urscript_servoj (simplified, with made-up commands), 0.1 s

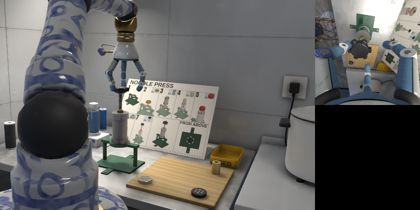R joints -38 43 -41 59 26 86 28, 593 169 1059, 0 0 -100, 91 -41 0, 82, tips 0 -49 146, 42 25 147, -43 25 147. Torso joints 508. Base. Camera -316 -340 1202, 90 38 -19, 40 -92 4
servoj([-0.6664, 0.7428, -0.7220, 1.0375, 0.4596, 1.5086, 0.4806])
rq_move(108)
set_thumb([0.000, -0.049, 0.146])
set_index([0.042, 0.025, 0.147])
set_middle([-0.043, 0.025, 0.147])
set_torso([0.508])
set_base([0.000, 0.000, 0.0000])

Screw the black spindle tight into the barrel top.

servoj([-0.5839, 0.8611, -0.6560, 0.7878, 0.4751, 1.6052, 0.3919])
rq_move(107)
set_thumb([0.000, -0.050, 0.147])
set_middle([-0.042, 0.025, 0.147])
set_base([0.000, 0.000, 0.0001])
